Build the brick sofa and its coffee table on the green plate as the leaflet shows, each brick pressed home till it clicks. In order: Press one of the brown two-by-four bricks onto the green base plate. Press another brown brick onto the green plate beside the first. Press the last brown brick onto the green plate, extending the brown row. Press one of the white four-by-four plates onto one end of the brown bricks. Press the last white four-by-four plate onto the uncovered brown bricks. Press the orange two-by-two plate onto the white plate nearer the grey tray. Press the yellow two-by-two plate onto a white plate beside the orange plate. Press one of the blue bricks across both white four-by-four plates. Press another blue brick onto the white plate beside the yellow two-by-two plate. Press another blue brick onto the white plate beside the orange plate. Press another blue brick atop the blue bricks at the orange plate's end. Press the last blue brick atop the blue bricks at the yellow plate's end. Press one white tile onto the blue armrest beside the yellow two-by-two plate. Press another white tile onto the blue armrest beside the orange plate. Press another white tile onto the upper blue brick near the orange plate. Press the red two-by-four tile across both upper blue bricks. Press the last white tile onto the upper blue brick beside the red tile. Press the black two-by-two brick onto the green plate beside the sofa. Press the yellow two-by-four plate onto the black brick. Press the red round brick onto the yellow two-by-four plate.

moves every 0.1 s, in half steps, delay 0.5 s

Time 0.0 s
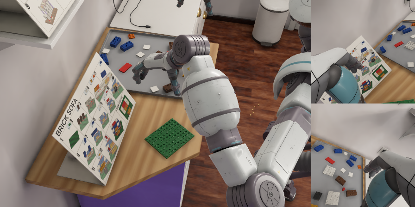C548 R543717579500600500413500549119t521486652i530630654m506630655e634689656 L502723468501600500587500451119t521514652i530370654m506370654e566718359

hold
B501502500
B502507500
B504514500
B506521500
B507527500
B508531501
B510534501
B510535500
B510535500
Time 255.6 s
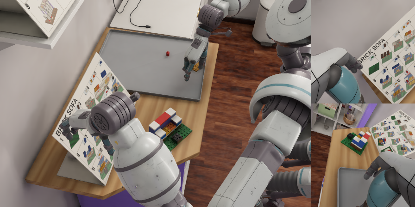C548 R544776545500600500434500425053t522508653i522608655m509555593e640712645 L451723407500600500587500451119t521514652i530370654m506370654e535745340

R509524532502498499500
R503522517
R500518504
R500510500
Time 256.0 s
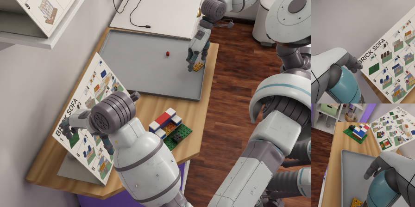C548 R549780563499600500435500424053t522508653i522608655m509555593e658716646 L451722407500600500587500451119t521514652i530370654m506370654e535745340

R500504500500500500500
hold
hold
hold
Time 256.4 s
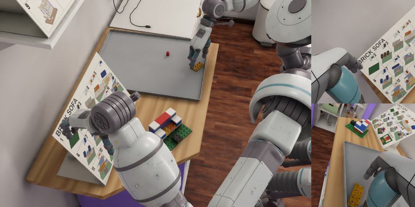C548 R551785571500600500435500424053t522508653i522608655m509555593e664719646 L451722407500600500587500451119t521514652i530370654m506370654e535745339

R499510498t500503500i500498500
R499520498t500504500i500496500
R500522500
R500518500t500504497i500496497
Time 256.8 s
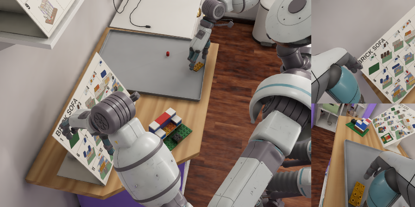C548 R551786571500600500435500424053t522508653i522608655m509555593e664719646 L451722407500600500587500451119t521514652i530370654m506370654e535745339

R500514500t500504496i500496495
R500512500t500504493i500495492
R500510500t500503494i501496492
R500512500i501496492
R500512500t501504493i502496492
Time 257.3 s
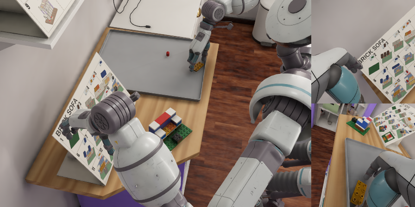C548 R551789571500600500435500424048t522511654i522605655m509555593e663720646 L451723407500600500587500451119t521514652i530370654m506370654e535745339

R500512500t502506490i502496492
R500512500t502506491i501496494
Rt501503496i499500500
Rt499501503i500497501m500500499
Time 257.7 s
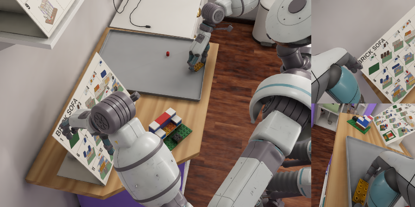C548 R551792571500600500435500424040t522516647i522598647m509555593e663721646 L451722407500600500587500451119t521514652i530370654m506370654e535745339

Rt499503504i501494501m500499496
Rt499502503i501495500
Rm500500496
R500500500m500500496
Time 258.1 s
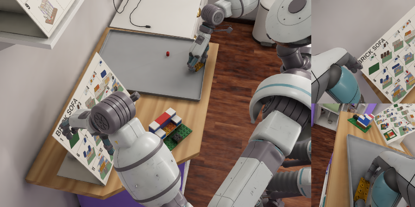C548 R551794571500600501435501424033t524521637i524595637m509555593e663722646 L451723407500600500587500451119t521514652i530370654m506370654e535745339

R500494500m500500496
R500484500e499488498
R500474500t500504498i500496498m500501498
R500468500
